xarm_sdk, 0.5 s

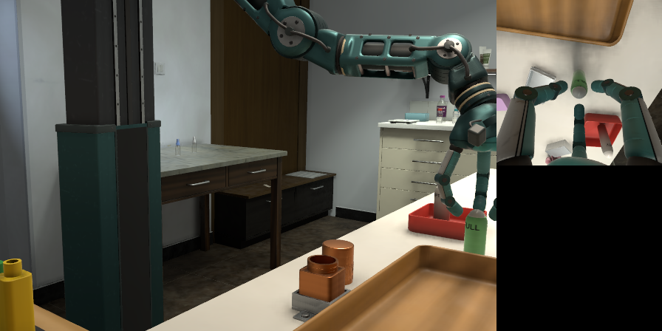R 636 -65 97, 0 0 -100, -80 60 0, 44, tips 0 -30 152, 26 15 152, -26 15 152. Base. Camera 610 -915 274, -39 91 -15, 92 40 1
arm.set_servo_cartesian([635.7, -65.1, 96.7, 179.8, -0.1, -126.7])
arm.set_gripper_position(252)
arm.move_thumb(0.0, -30.0, 152.1)
arm.move_index(26.5, 15.3, 152.2)
arm.move_middle(-26.0, 15.0, 152.4)
base.move(0.0, 0.0, 0.0)

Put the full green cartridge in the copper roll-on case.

arm.set_servo_cartesian([636.4, -63.4, 72.8, 180.1, 0.1, -126.7])
arm.set_gripper_position(174)
arm.move_thumb(0.0, -23.3, 153.0)
arm.move_index(20.0, 11.7, 152.6)
arm.move_middle(-19.1, 10.7, 152.8)
